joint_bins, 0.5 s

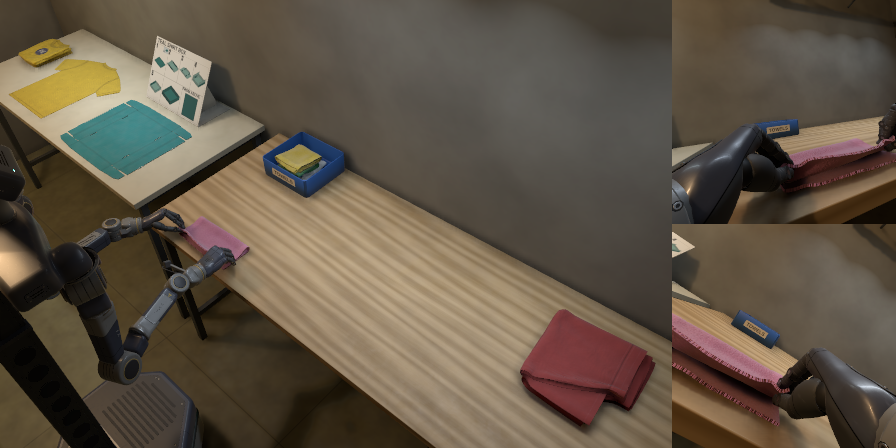R joints 103 12 -124 95 -44 -19 60, 546 -125 830, 64 12 -76, 77 0 64, 0, tips 16 38 125, 22 51 126, 5 50 126, -13 47 122, -28 49 109. L joints 31 -1 -18 83 93 -45 -67, 532 123 835, 49 -66 -57, -76 -1 -64, 0, tips 15 -43 125, 20 -55 127, 3 -53 126, -12 -47 122, -28 -49 109. Torso joints 575. Base. Camera -145 -1403 2305, 50 52 -69, 68 -73 -6

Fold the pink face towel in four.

114 131 139 131 131 123 129 0 125 102 139 130 148 134 127 143 132 128 138 129 127 138 129 128 129 128 131 125 129 132 0 126 156 139 130 108 134 128 113 132 128 119 128 127 117 129 127 128 128 128
